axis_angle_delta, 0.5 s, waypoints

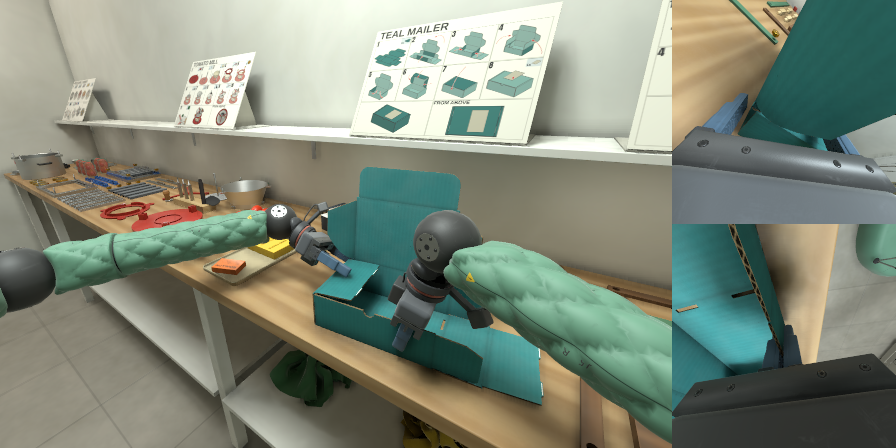R 766 -80 840, 1 25 -97, -100 2 0, 3. L 891 78 877, 0 -93 -37, -91 -16 39, 96. Base. Camera 364 -185 1229, 80 46 -39, 48 -88 -3

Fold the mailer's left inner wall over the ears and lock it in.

right position: 0.0 0.0 0.1; rotation: 0.54 0.22 -0.81 0.5; gripper: 0.0
left position: -1.8 1.7 -0.1; rotation: 0.48 0.36 0.80 32.9; gripper: 8.0
base: 0.0 0.0 0.0
